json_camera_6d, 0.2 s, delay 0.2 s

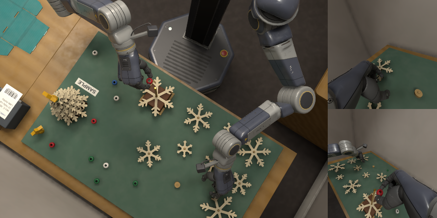R -50 -90 938, 41 21 89, -16 97 -16, 9, tips 17 29 124, 15 61 126, 6 44 68, -10 41 61, -22 40 55. L 160 280 1065, -36 33 87, -46 -87 15, 25, tips 14 -19 125, 15 -74 125, 6 -44 74, -10 -40 66, -22 -39 59. Base. Camera 1173, 0 -12 -99
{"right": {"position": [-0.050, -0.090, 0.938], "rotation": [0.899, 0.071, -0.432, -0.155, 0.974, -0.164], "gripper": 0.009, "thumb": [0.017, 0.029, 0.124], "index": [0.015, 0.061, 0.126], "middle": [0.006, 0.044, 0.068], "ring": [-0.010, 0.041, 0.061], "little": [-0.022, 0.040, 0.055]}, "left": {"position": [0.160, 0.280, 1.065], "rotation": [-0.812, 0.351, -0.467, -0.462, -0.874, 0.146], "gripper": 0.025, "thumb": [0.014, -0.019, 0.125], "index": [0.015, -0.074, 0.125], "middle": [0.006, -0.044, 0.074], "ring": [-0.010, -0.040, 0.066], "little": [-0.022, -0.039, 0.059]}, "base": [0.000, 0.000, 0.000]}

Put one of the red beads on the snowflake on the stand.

{"right": {"position": [-0.051, -0.090, 0.938], "rotation": [0.898, 0.073, -0.435, -0.159, 0.974, -0.164], "gripper": 0.000, "thumb": [0.017, 0.033, 0.123], "index": [0.016, 0.058, 0.124], "middle": [0.006, 0.044, 0.069], "ring": [-0.010, 0.041, 0.062], "little": [-0.021, 0.040, 0.055]}, "left": {"position": [0.188, 0.343, 1.062], "rotation": [-0.707, 0.512, -0.488, -0.640, -0.756, 0.134], "gripper": 0.025, "thumb": [0.015, -0.018, 0.125], "index": [0.015, -0.074, 0.125], "middle": [0.006, -0.044, 0.073], "ring": [-0.010, -0.041, 0.066], "little": [-0.021, -0.039, 0.059]}, "base": [0.000, 0.000, 0.000]}
